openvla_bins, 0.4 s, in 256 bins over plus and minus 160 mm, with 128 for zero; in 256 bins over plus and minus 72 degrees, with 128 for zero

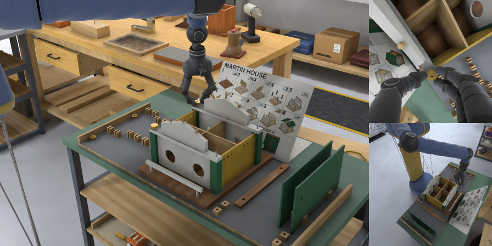R 52 -90 1745, 3 88 48, -98 11 -15, 14, tips 0 -19 175, 15 18 177, -15 18 177. Base. Camera 968, -3 -87 -49

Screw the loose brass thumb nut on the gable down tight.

128 127 128 128 120 123 35 128 121 130 128 134 129 128 134 129 128 128 128
